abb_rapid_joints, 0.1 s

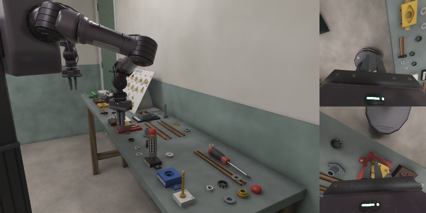R joints 67 39 -96 106 -75 -23 143, 381 -131 48, 0 0 -100, -20 98 0, 8. L joints 96 80 -106 117 -81 -4 -4, 381 362 171, 0 0 -100, 77 -64 0, 18. Torso joints 849. Base. Camera -245 -999 411, 70 67 -26, 69 -72 -1
T_ROB_R: MoveAbsJ [67.3,39.1,-95.9,106.2,-74.8,-22.6,143.2], vmax, fine, tool0;
T_ROB_R: g_MoveTo 8.1;
T_ROB_L: MoveAbsJ [96.3,80.0,-105.9,116.7,-80.6,-3.6,-3.7], vmax, fine, tool0;
T_ROB_L: g_MoveTo 18.3;
Set_torso [849.4];
Set_base [0.0,0.0,0.0];

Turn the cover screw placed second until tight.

T_ROB_R: MoveAbsJ [65.3,39.1,-93.5,105.8,-76.2,-23.7,159.1], vmax, fine, tool0;
T_ROB_R: g_MoveTo 23.1;
T_ROB_L: MoveAbsJ [96.3,80.1,-105.9,116.7,-80.6,-3.6,-3.8], vmax, fine, tool0;
